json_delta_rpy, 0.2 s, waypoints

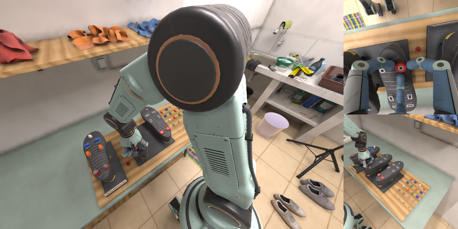R 356 152 158, 0 0 -100, 64 77 0, 29, tips 0 -23 133, 20 11 133, -19 11 133. Base. Camera 35 163 714, 53 -40 -75, -60 -80 0

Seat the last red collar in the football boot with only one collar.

{"arm": {"position": {"x": 0.0, "y": 0.0, "z": 12.3}, "grip": 0.23, "thumb": {"thumb_x": 0.0, "thumb_y": -1.6, "thumb_z": 0.0}, "index": {"index_x": 0.9, "index_y": 1.5, "index_z": 0.0}, "middle": {"middle_x": -2.2, "middle_y": 1.1, "middle_z": 0.2}}, "base": {"forward": -0.2, "left": -0.2, "turn_left": 0.0}}
